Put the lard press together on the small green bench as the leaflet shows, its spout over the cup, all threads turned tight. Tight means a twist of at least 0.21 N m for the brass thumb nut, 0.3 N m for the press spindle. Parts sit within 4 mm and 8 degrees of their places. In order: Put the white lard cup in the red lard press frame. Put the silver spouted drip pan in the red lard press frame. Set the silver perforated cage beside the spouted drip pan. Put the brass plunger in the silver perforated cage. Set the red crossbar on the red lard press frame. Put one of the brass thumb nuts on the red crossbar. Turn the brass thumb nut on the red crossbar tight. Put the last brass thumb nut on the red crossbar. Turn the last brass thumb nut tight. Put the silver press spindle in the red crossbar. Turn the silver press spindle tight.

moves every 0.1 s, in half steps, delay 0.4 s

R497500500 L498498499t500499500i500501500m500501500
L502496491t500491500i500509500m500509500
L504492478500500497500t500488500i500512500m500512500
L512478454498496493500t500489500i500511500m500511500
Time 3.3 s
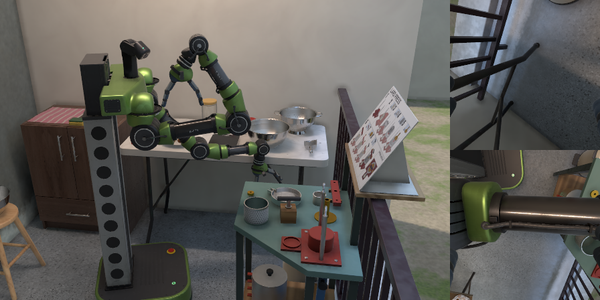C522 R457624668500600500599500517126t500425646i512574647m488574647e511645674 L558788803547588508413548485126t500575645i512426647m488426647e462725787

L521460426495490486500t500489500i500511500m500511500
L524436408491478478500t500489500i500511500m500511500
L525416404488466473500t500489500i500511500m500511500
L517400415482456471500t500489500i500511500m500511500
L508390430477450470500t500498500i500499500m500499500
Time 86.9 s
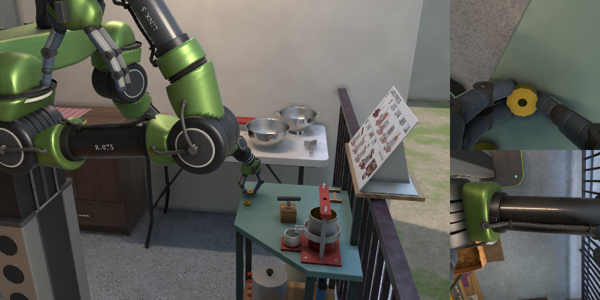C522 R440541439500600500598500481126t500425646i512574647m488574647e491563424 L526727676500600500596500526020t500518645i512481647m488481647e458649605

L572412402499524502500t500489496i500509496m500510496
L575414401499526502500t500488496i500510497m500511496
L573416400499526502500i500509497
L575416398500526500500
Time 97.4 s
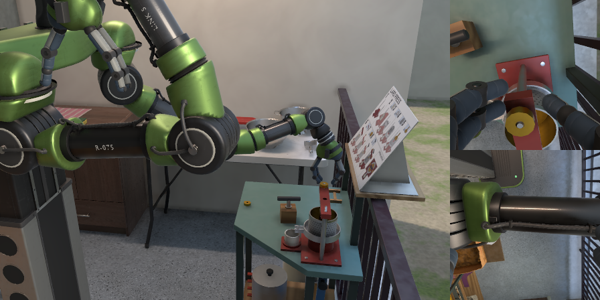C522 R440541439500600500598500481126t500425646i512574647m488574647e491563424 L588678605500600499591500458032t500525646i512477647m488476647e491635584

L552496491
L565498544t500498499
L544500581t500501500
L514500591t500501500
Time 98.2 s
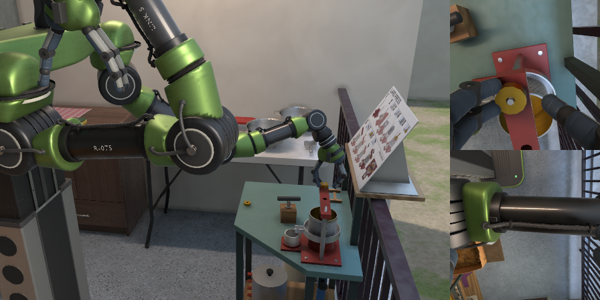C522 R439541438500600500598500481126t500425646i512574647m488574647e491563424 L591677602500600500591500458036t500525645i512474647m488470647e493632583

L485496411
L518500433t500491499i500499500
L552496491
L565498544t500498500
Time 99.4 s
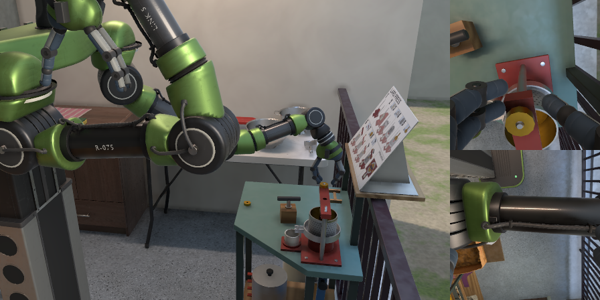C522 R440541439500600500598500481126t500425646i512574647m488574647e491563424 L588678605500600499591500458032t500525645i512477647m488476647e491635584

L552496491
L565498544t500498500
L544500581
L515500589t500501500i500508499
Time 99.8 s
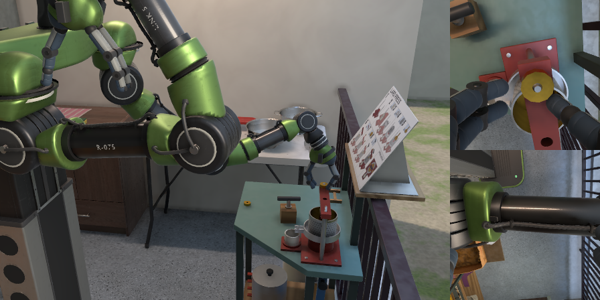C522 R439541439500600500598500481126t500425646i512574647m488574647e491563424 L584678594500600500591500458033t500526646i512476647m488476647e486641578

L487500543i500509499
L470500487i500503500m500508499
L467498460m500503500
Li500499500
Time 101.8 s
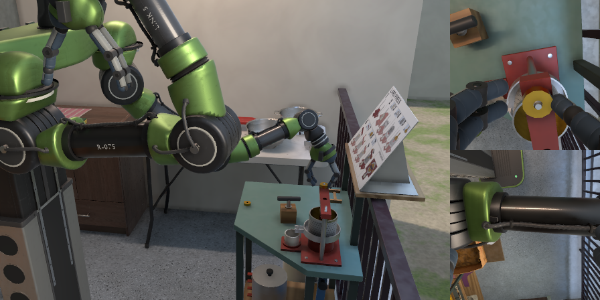C522 R440541439500600500598500481126t500425646i512574647m488574647e491563424 L583679597500600500591500458037t500530646i512476647m488476647e486641579

L513498592i500508499
L474498561i500509498
L444500515i500503499m500508498
L435498453m500503499
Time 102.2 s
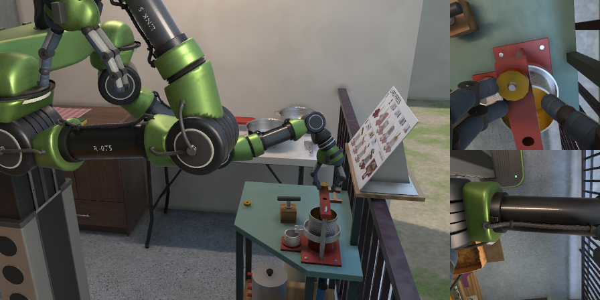C522 R439541438500600500598500481126t500425646i512574647m488574647e491563424 L590678598498600500591501458038t500524645i512469648m488471648e493633581

L447496417m500501500
L485496411m500499500
L516500429t500492498
L551494489t500494498
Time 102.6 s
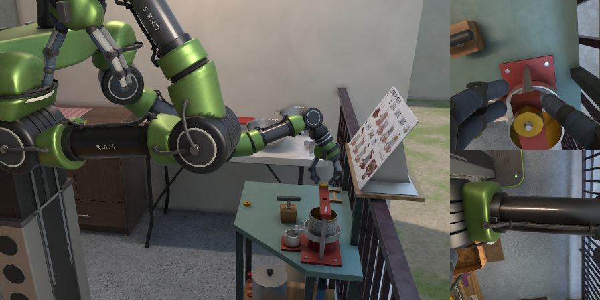C522 R440541439500600500598500481126t500425646i512574647m488574647e491563424 L586679604500600500591500458032t500526646i512477646m488477646e488637583

L563498543t500498499
L544498581
L514498594t500501500i500508499
L476496567i500511499
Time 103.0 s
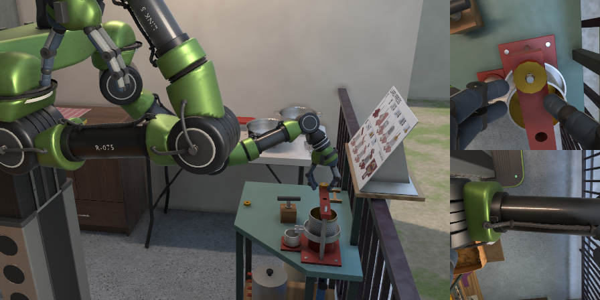C522 R439541438500600500598500481126t500425646i512574647m488574647e491562424 L586678593500600500591501458032t500525645i512476646m488476646e488639578

L451500525i500506499m500508499
L459502479i500501500m500504500
L485498456m500501500
L504494458
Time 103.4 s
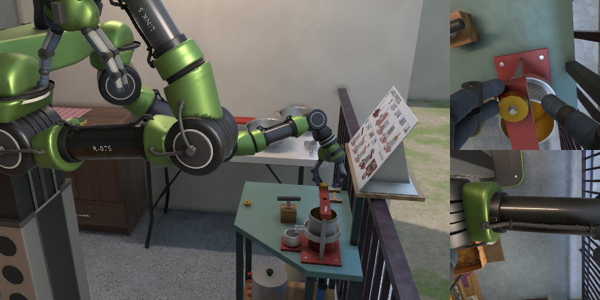C522 R439542438500600500598500481126t500425646i512574647m488574647e491563424 L590678604499600500591501459034t500525645i512475647m488473647e493632584

Lt500499500
L502496484
hold
hold
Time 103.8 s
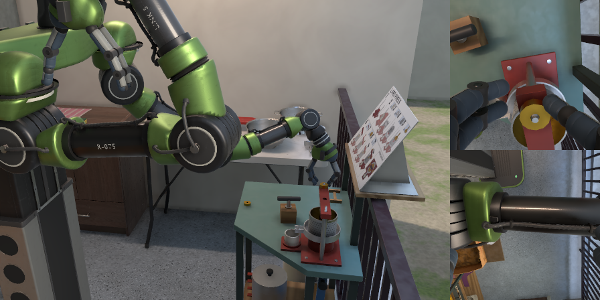C522 R440541440500600500598500481126t500425646i512574647m488574647e491563424 L587679601500600500591500458033t500526645i512477647m488476647e489637582

hold
hold
hold
hold
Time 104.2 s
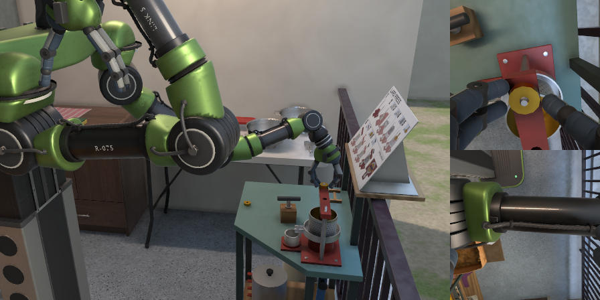C522 R439541438500600500598500481126t500425646i512574647m488574647e491563424 L587678599499600500591501458032t500525645i512477647m488476647e490637581

L497496500
hold
hold
hold
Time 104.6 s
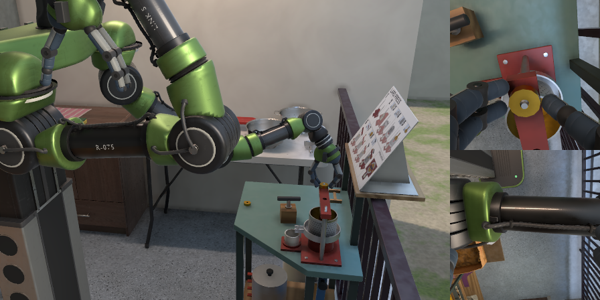C522 R440541439500600500598500481126t500425646i512574647m488574647e491563424 L587678599499600500591501458032t500525645i512477647m488476647e490637581

hold
hold
Lt500496500i500505500m500505500
hold
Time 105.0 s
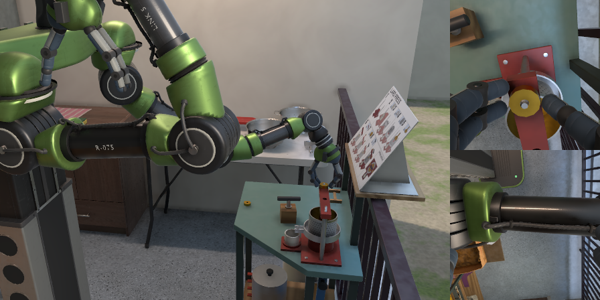C522 R440541439500600500598500481126t500425646i512574647m488574647e491563424 L587678600499600500591501458032t500525645i512477647m488476647e490637581

Lt500496500i500505500m500505500
Lt500501500i500505500m500505500
Li500505500m500505500
Li500505500m500501500
Lt500499500i500501500m500502500
Lt500485495i500510496m500511496
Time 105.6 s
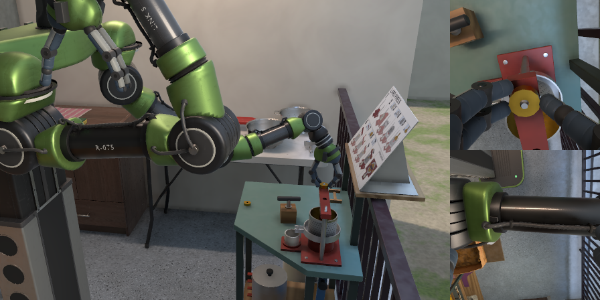C522 R440541439500600500598500481126t500425646i512574647m488574647e491563424 L587678599500600500591501458024t500522645i512481647m488480647e490637581

Lt500473488i500520491m500521491
hold
L497498498501508498500t500475488i500521490m500522490
L497496498500522497500t500472486i500523488m500525488
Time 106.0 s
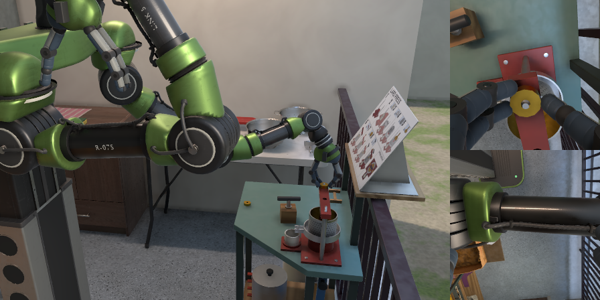C522 R439541439500600500598500481126t500425646i512574647m488574647e491563424 L587678600499600500591501458023t500523645i512484647m488482647e490637581

L495496496500536497500t500469484i500525487m500527487
L496496495498544499500t500468482i500526486m500528486
L496496495500548500500i500525487
L495496494500550500500i500522489m500529486
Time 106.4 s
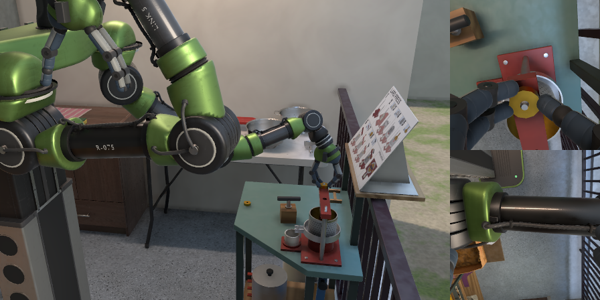C522 R440541439500600500598500481126t500425646i512574647m488574647e491563424 L587678600500600501590501457018t500520644i512486646m488483646e490637581

L494496495500546500500
L494496495500538500500
L494496495500528500500
L494496495500522500500i500520490m500530485
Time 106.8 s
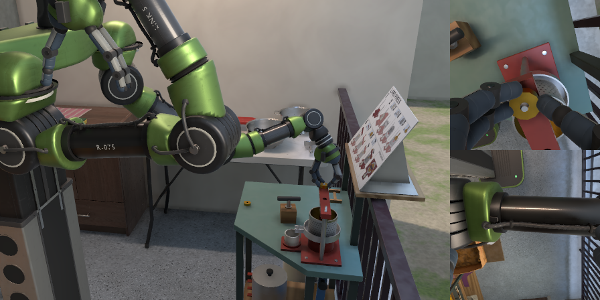C522 R440541439500600500598500481126t500425646i512574647m488574647e491562424 L588679600500600500579500439016t500519644i512489644m488483646e492634583

L494496495498520499500
L492496494498520499500
L492496494498518499500
hold
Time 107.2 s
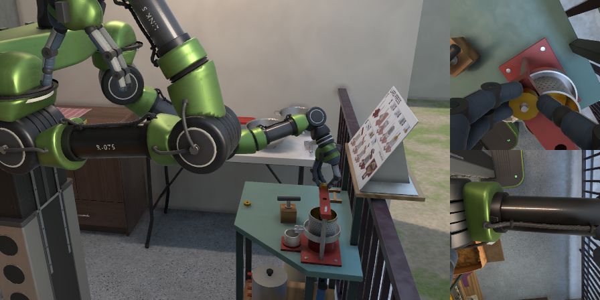C522 R440541439500600500598500481126t500425646i512574647m488574647e491562424 L588679600500600501566501425016t500519644i512489644m488483646e494631585

L491496496500508500500
hold
hold
L495496496500500500500
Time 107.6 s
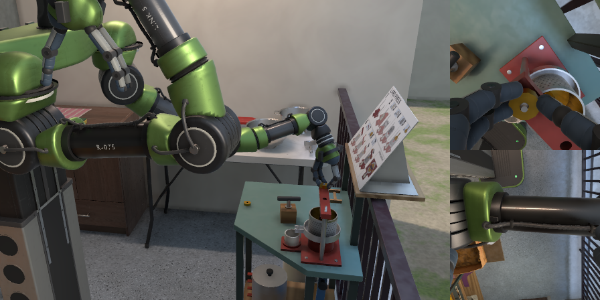C522 R440541439500600500598500481126t500425646i512574647m488574647e491562424 L588679600500600500560500420016t500519644i512489644m488483646e495629585

hold
hold
hold
L497496498500500500500
hold
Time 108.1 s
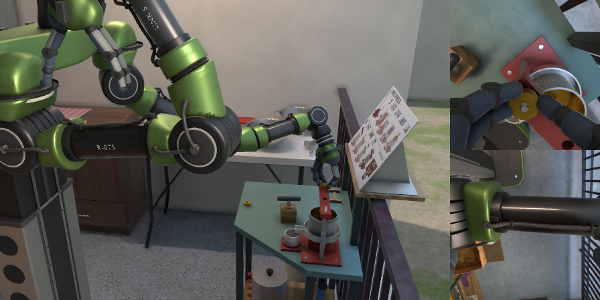C522 R440541439500600500598500481126t500425646i512574647m488574647e491562424 L588679600500600501559500419016t500519644i512489644m488483646e495629585

Li500519491m500531484
hold
L497496498500500500500
hold
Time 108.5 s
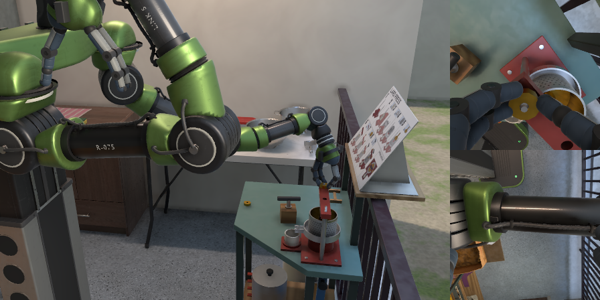C522 R440541439500600500598500481126t500425646i512574647m488574647e491562424 L588679600500600501560500420016t500519644i512489644m488483646e495629585

hold
hold
hold
Lt500482493i500511496m500518493
Lt500498500i500501500m500502500
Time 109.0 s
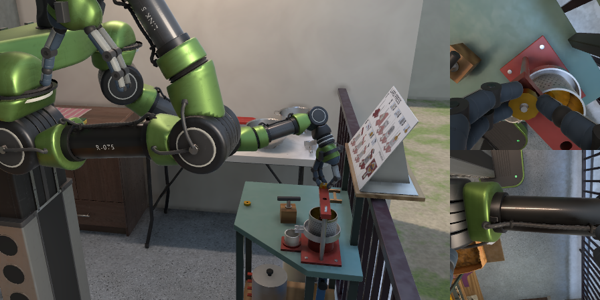C522 R440541439500600500598500481126t500425646i512574647m488574647e491563424 L588679600499600501561501421016t500519643i512489644m488483646e495629585

Lt500501500i500499500m500499500
Lt500502500i500498500m500498500
Lt500503499i500497499m500497499
Lt500507500i500489500m500492499
Lt500512501i500482501m500489500
L496498499t500508501i500481501m500492500
Lt500503501i500491501
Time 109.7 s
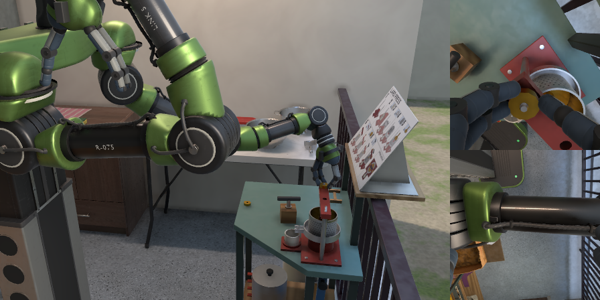C522 R440541439500600500598500481126t500425646i512574647m488574647e491563424 L588678600500600501561501420022t500522644i512487645m488479647e495629585

Li500498501m500499500
hold
hold
hold
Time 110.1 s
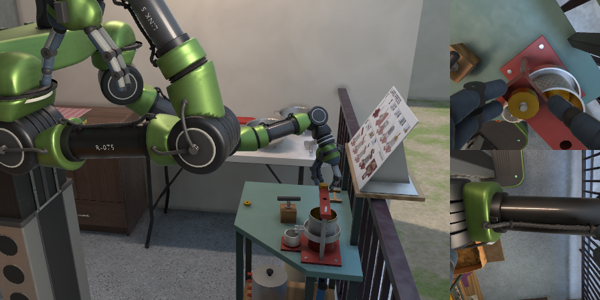C522 R439541439500600500598500481126t500425646i512574647m488574647e491563424 L588678599500600501560501420045t500532645i512470646m488470646e495629585

hold
L495490496500504500500
L492478497500508500500
L487458500
L480438510
L463432525498498499500
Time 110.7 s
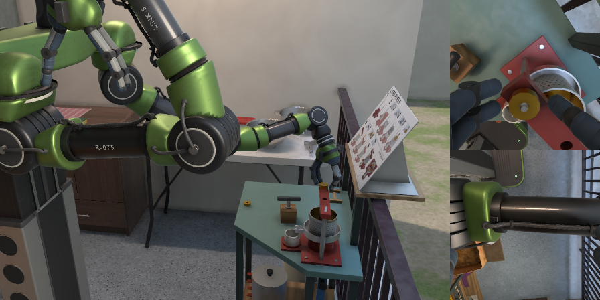C522 R440541439500600500598500481126t500425646i512574647m488574647e491563424 L588678600500600501560501420044t500531645i512470647m488470646e495629585

L441444548498494499500
L421468568500490500500
L404496583500488500500
L400520589500488500500
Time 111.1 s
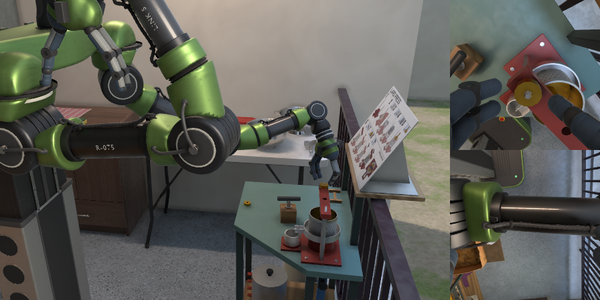C522 R440541439500600500598500481126t500425646i512574647m488574647e491563424 L586671601500600501558500418044t500531645i512470647m488470646e495629586

L398538591500488500500
L400548589500488500500
L401556588500490500500
L403562585500490500500
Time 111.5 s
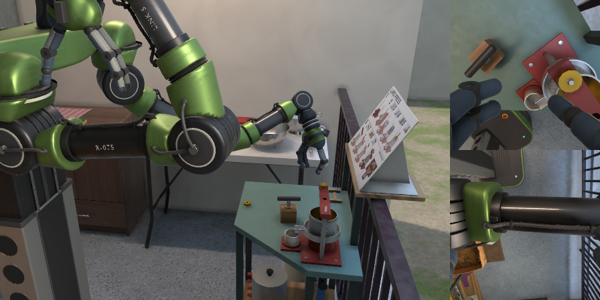C522 R439541439500600500598500481126t500425646i512574647m488574647e491563424 L573668613501600500562500422044t500531645i512470647m488470646e486637590

L404568583500490500500
L406572581500488503500
L407576580500488503500
L411580578502490501500
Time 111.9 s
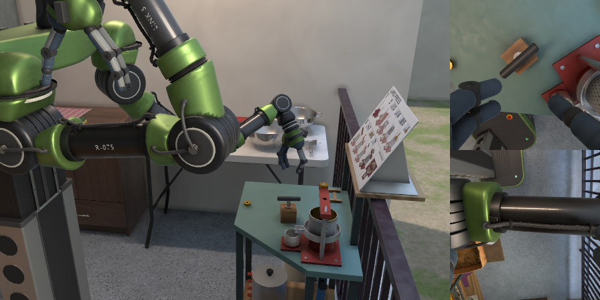C522 R440541439500600500598500481126t500425646i512574647m488574647e491563424 L558677627501600500567499426044t500531645i512470647m488470646e475644594

L412584576500490500500
L416588574500490500500
L418592571500490500500
L425598566500492500500
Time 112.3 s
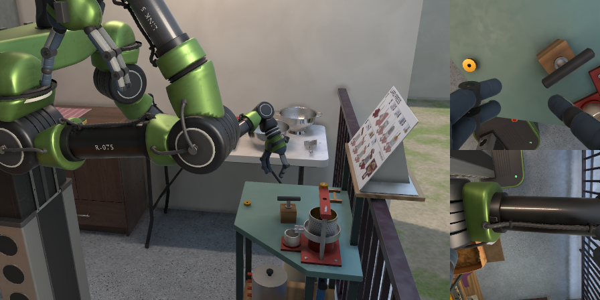C522 R440541439500600500598500481126t500425646i512574647m488574647e491563424 L543689640500600500571500430044t500531645i512470647m488470646e466649597

L432602556501492498500
L447594543
L464576528
L481550515
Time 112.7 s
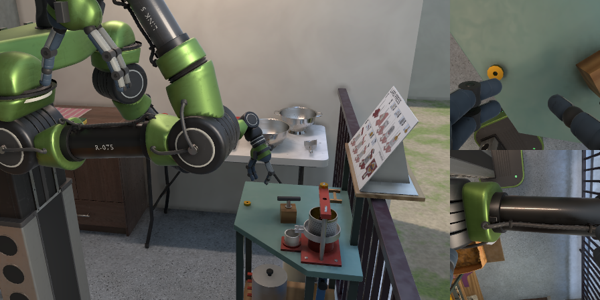C522 R440541439500600500598500481126t500425646i512574647m488574647e491563424 L531703651500600499575499434044t500531645i512470647m488470646e459651600

L491526506
L496510502502500501500
hold
hold
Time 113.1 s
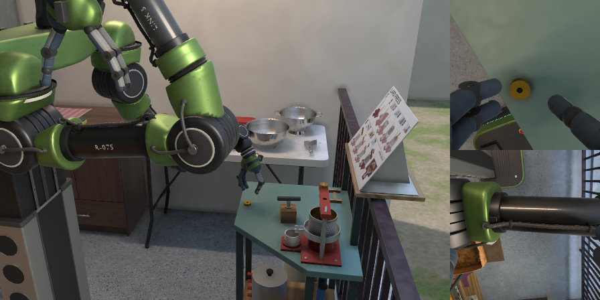C522 R440541439500600500598500481126t500425646i512574647m488574647e491563424 L524717657501600499576499436044t500531645i512470647m488470646e456651602

hold
hold
hold
L498496496
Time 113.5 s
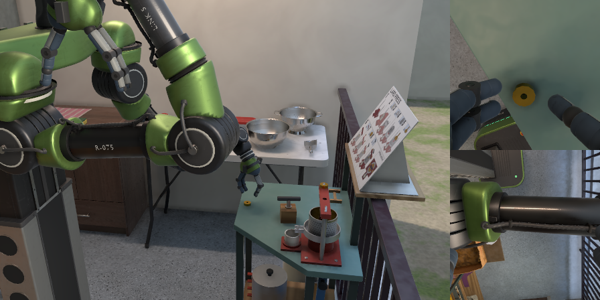C522 R440541439500600500598500481126t500425646i512574647m488574647e491563424 L524718658500600500576500436044t500531645i512470647m488470646e457651602

hold
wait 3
L493508492
L488518486
L483538480500498500500
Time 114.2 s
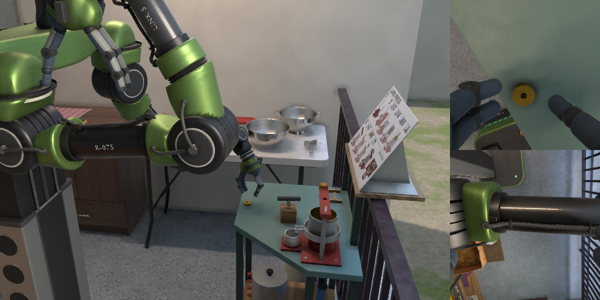C522 R440541439500600500598500481126t500425646i512574647m488574647e491563424 L524718657500600500576500436044t500531645i512470647m488470646e457651602

L483550480
L486554485
L492546491
L495528496
hold
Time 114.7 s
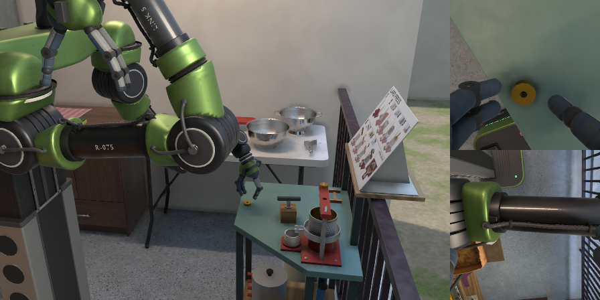C522 R440541439500600500598500481126t500425646i512574647m488574647e491563424 L522723655500600500577500436044t500531645i512470647m488470646e455652600

hold
hold
L497498498
hold
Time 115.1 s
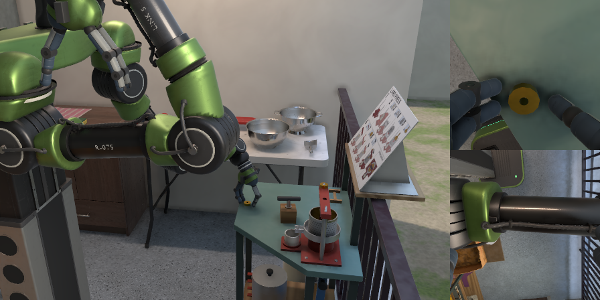C522 R440541439500600500598500481126t500425646i512574647m488574647e491563424 L522729654500600500577500436044t500531645i512470647m488470646e455652600

Lt500496500i500505500m500505500
hold
Lt500496500i500505500
Lt500496500i500505500m500505500
Lt500496500i500505500
Lt500496500i500505500m500504500
